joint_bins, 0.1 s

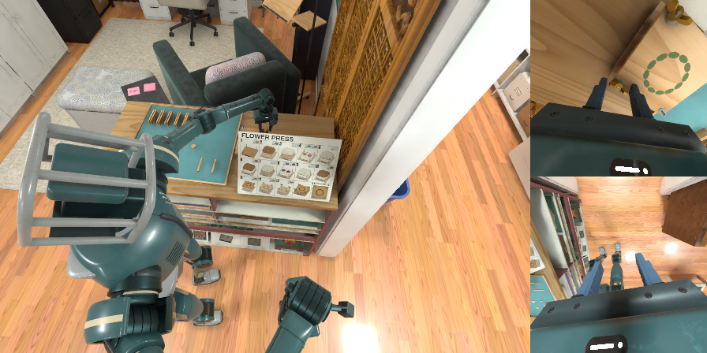R joints 133 51 -112 103 -62 96 49, 421 -245 1243, 0 0 -100, -1 -100 0, 58. L joints 49 55 -33 44 59 -88 72, 475 603 932, 0 0 -100, -100 -7 0, 40. Torso joints 497. Base. Camera 330 -289 1952, 9 51 -85, 99 -15 1

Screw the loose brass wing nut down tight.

128 128 128 128 128 128 128 134 127 127 132 127 124 127 165 77 128 128 128 128
